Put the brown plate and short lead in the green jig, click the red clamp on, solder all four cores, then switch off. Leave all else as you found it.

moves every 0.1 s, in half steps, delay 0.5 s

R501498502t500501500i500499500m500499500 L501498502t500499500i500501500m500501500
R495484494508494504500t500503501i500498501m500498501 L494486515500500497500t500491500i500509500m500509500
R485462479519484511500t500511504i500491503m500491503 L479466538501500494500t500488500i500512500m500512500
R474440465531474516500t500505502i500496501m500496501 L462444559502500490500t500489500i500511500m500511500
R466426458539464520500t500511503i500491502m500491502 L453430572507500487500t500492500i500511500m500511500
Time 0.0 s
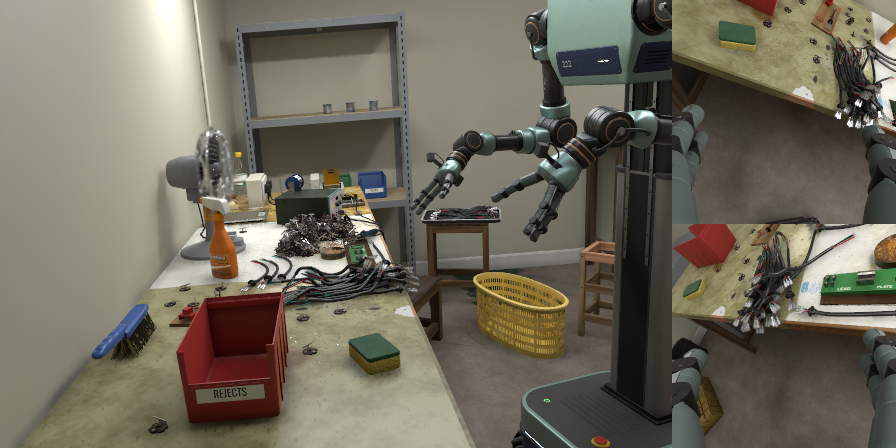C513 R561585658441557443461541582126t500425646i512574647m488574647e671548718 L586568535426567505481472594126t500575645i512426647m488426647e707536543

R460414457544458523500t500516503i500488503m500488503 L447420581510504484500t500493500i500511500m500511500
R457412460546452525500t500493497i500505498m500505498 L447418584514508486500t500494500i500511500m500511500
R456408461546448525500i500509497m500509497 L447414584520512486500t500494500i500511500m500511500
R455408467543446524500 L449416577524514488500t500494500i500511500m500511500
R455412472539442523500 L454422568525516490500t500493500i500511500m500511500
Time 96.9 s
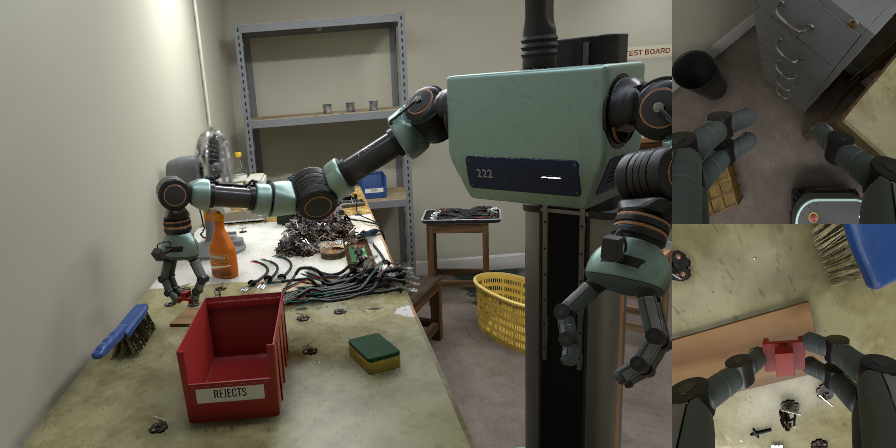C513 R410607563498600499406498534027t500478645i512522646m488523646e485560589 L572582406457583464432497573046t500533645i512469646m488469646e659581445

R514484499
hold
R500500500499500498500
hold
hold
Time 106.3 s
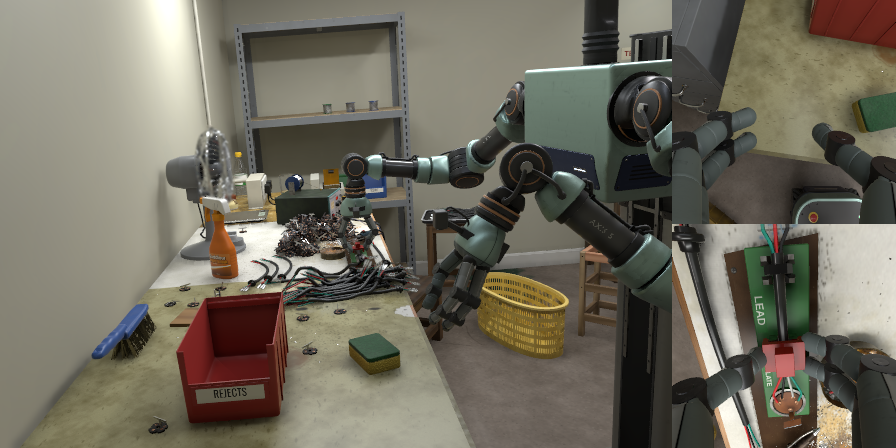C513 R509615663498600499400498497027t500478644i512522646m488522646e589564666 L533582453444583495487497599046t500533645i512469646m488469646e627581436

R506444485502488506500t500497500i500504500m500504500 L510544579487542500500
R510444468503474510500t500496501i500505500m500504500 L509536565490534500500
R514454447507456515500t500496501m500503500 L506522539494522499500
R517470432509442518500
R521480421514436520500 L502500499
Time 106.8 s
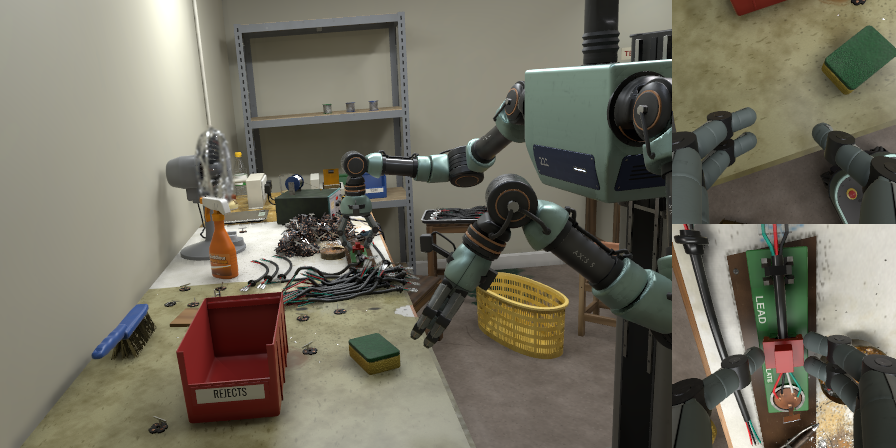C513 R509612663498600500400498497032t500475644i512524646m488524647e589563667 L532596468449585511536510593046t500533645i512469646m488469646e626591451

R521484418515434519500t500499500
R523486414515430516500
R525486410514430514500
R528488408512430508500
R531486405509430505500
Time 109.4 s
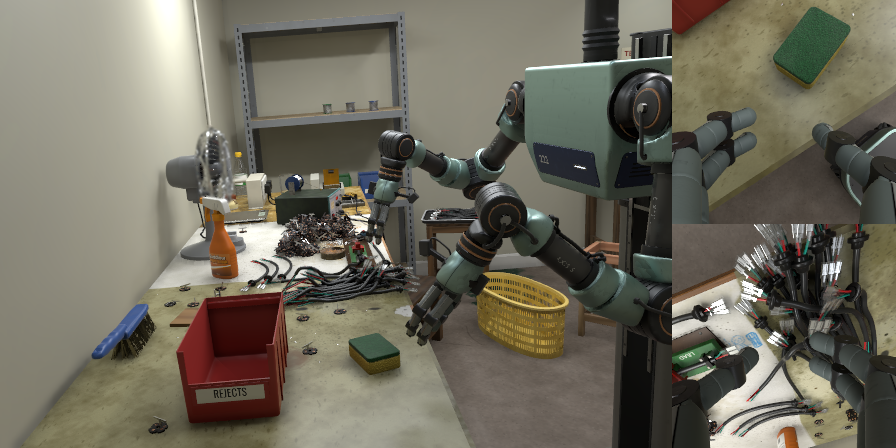C513 R521595617473596495476488404042t500470645i512529646m488529647e596570662 L533600479452586516554515583046t500533645i512469646m488469646e625596474

R503454500e500458497 L503454500e501456502
R503452500e499456498 L503454500e500456500
R503454500e499458498 L502454499e498456501
R503454500e499458498 L502454499e497456500
R502456499e500460497 L502456499e500456500
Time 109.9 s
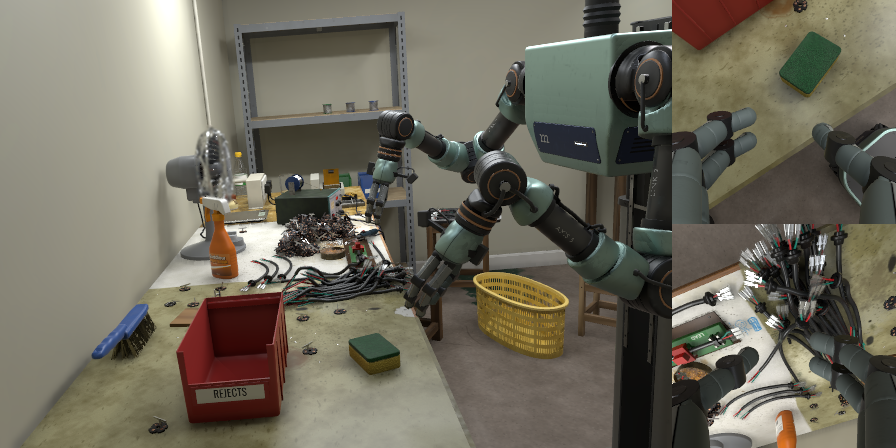C513 R521582617473596495476488404042t500470645i512529646m488529647e595559662 L533587479452586516554515583046t500533645i512469646m488469646e624585473

R502456499e500460497 L502458499e501458502
R503456500e500458497 L503456497e501456502
R503454500e499458498 L504454499e500456500
R503456500e500460497 L503456500e500458500
R503454500e499460498 L502456499e498458501
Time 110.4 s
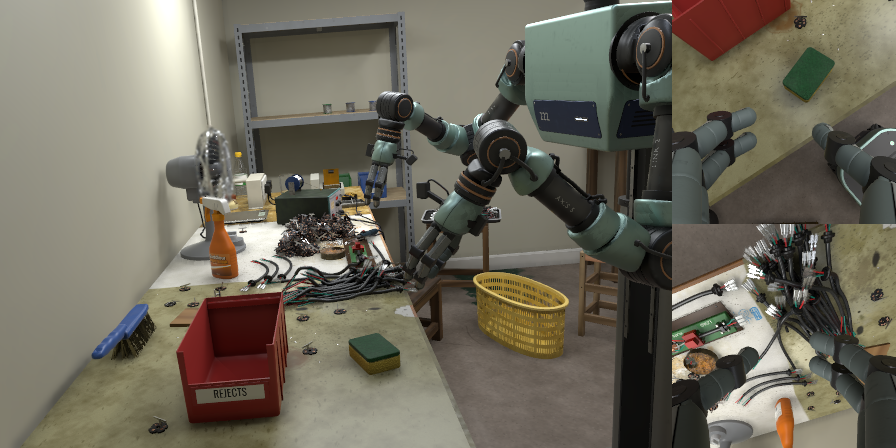C513 R521571617473596495476488404042t500470645i512529646m488529647e595547662 L533576479452586516554515583046t500533645i512469646m488469646e624573473

R503454500e499458498 L502454499e498456501
R502456499e500460497 L502456499e500456500
R502460499e502462496 L503462500e504458502
R503468500e505466493 L503470500e508460504
R504478499e503478495 L502478499e505472503
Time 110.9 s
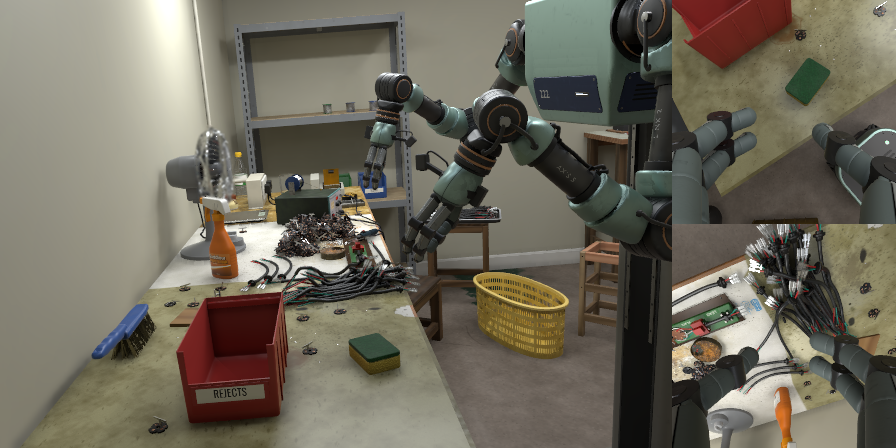C513 R521560617473596495476488404042t500470645i512529646m488529647e595536662 L533565479452586516554515583046t500533645i512469646m488469646e624562473

hold
hold
hold
hold
hold
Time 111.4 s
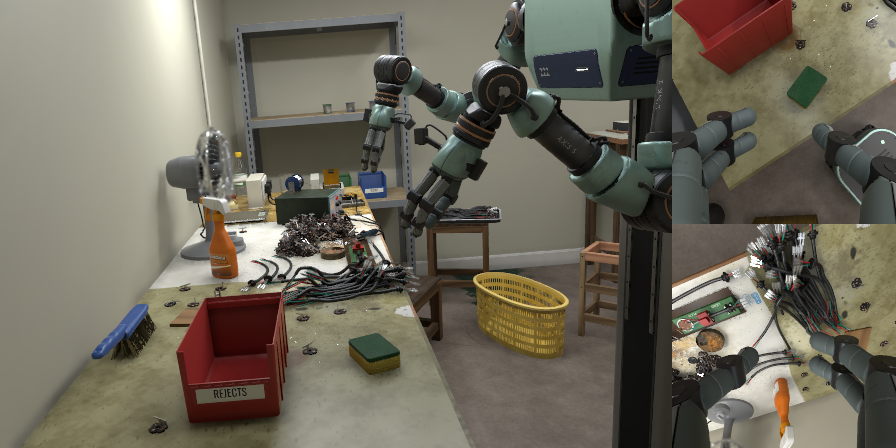C513 R521550617473596495476488404042t500470645i512529646m488529647e596525662 L533555479452586516554515583046t500533645i512469646m488469646e625551474

R503496500 B500499500
B500495499
B500487497
B499478495
B499469494
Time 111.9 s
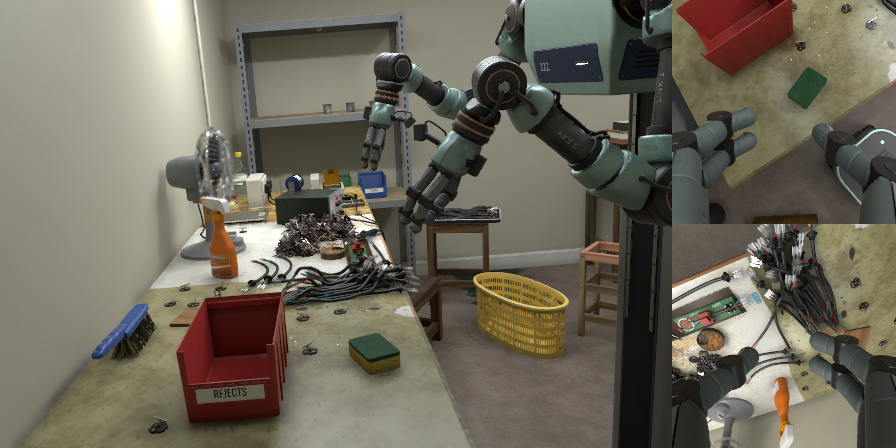C513 R521549617473596495476488404042t500470645i512529646m488529647e596524662 L533554479452586516554515583046t500533645i512469646m488469646e625550474

B499461492
B499454490
B498448489
L503498500 B497441488
B497437487
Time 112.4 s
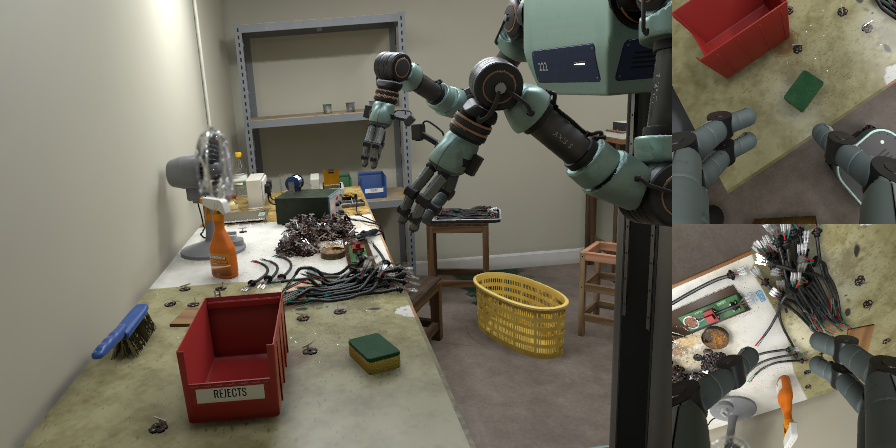C513 R521548621473596496475489404042t500470645i512529646m488529647e596524667 L532554483452586517555514582046t500533645i512469646m488469646e624550478

B497432485
B497429485
B497427484
B497425484
B497425484
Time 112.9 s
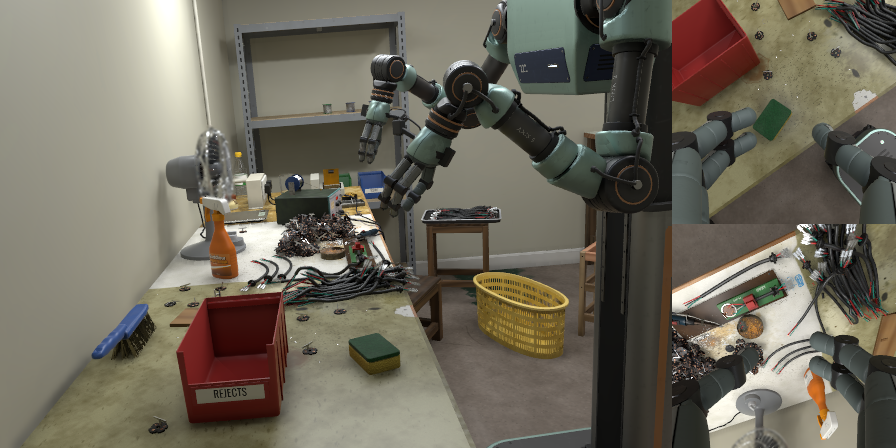C513 R520549650473596496472488405042t500470645i512529646m488529647e598524693 L526554512453586518558515580046t500533645i512469646m488469646e619550503

B496425484
B496428485
B497430485
B498434486
B498438487
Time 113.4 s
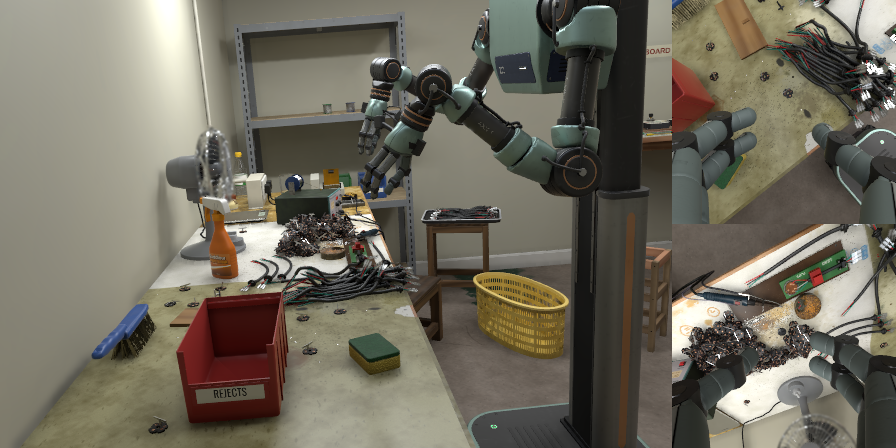C513 R522549693473596497467488406042t500470645i512529646m488529647e601524731 L521554555454586521562515577046t500533645i512469646m488469646e612550541

B498445488
B498451489
B498458491
B498465493
B499473494
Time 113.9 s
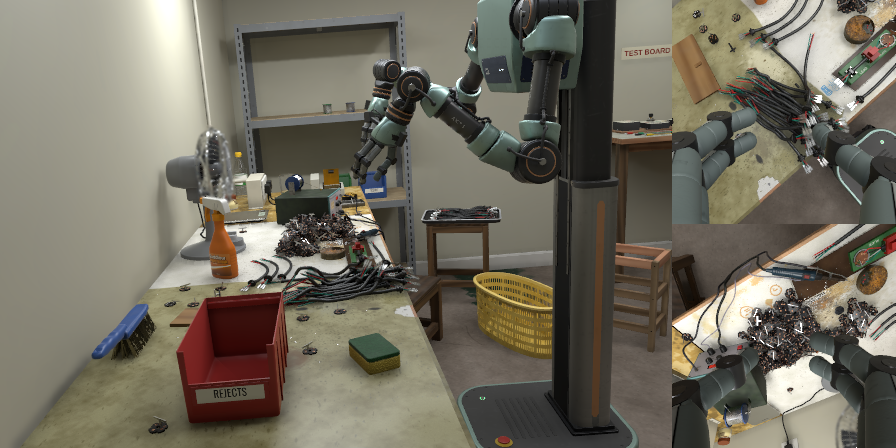C513 R526549737473596499462488408042t500470645i512529646m488529647e608524770 L517553599455586523566515574046t500533645i512469646m488469646e608550580

B500481496
B500490498
hold
hold
hold
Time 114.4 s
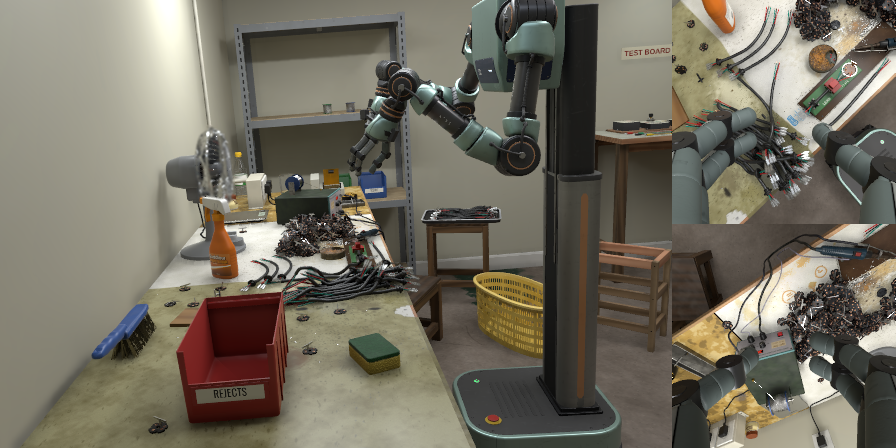C513 R530549766473596500459488410042t500470645i512529646m488529647e613524795 L516553628456586525569515571046t500533645i512469646m488469646e606550605

hold
hold
hold
hold
hold
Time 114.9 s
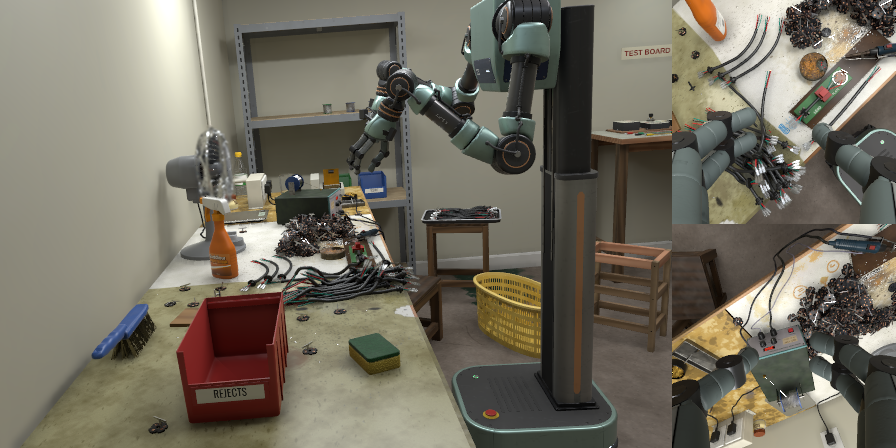C513 R531549771473596500458488410042t500470645i512529646m488529647e614524801 L516554634456586525569515571046t500533645i512469646m488469646e606550610

hold
R500516484503492503500 L500512526500516503500
R496538470503484507500 L498528555498536504500
R493558457506474511500 L496540578499552506500
R490570446508466514500 L494542585502560509500
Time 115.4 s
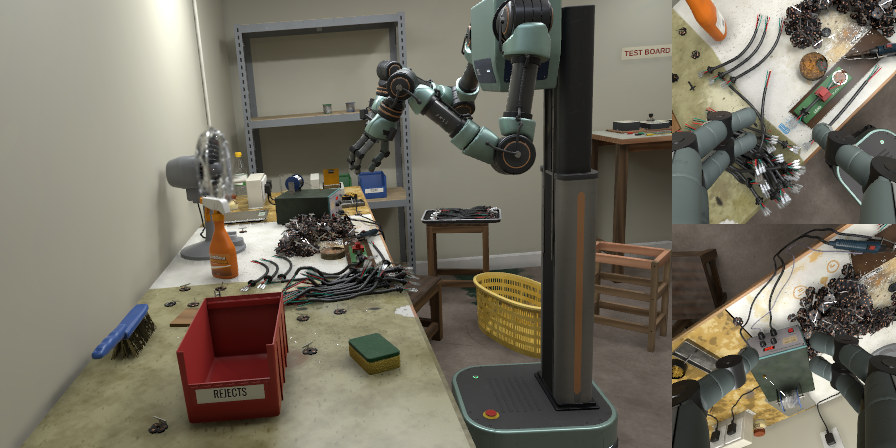C513 R531549771473596500458488410042t500470645i512529646m488529647e614524801 L516554634456586525569515571046t500533645i512469646m488469646e606550611

R489584432511458514500 L495544583504564512500
R488592422514452511500 L495542573504566512500
R487594418518444506500 L495536558507564512500
R487590418517436499500 L494530546512562511500
R488580425515432490500 L495526535513562513500
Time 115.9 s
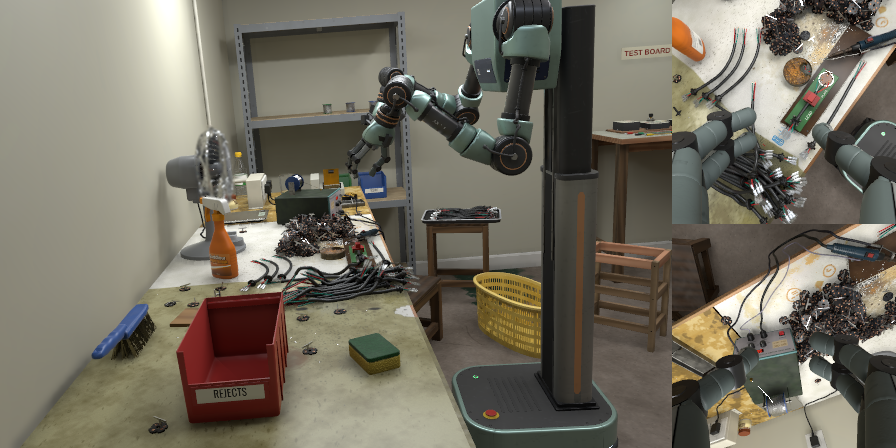C513 R530556766468595499468488406042t500470645i512529646m488529647e616533791 L515559643460585534582517554046t500533645i512469646m488469646e606551621

R490564436512432483500 L494520528513562513500
R494544451507438477500 L496514521516560513500
R497530461503442475500 L498510517517560515500
R498526468499446473500 L499508511520558515500
R498528468496448473500 L496504508520556515500
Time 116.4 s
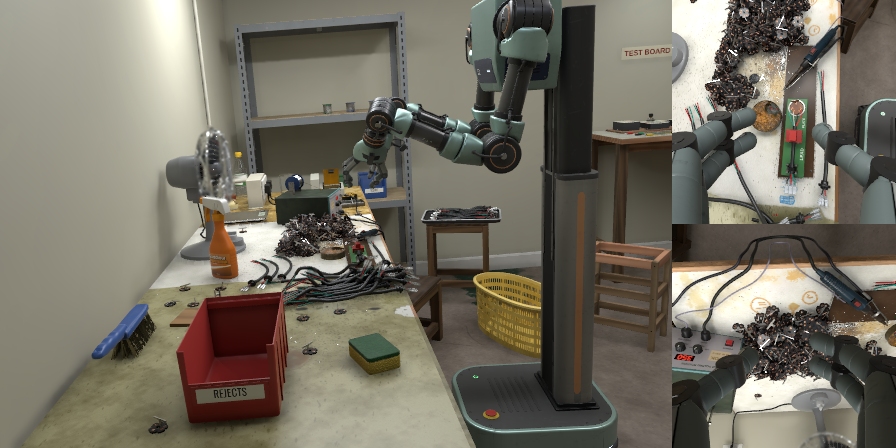C513 R526579747464593494513499401042t500470645i512529646m488529647e622551754 L514569662478580556597524503046t500533645i512469646m488469646e602549628

R494538467494450474500 L497504505524554517500
R494548467492456478500 L498502504525550515500
R493550472493470485500 L500500500516532510500
R494544479495484491500
R498526491499494498500
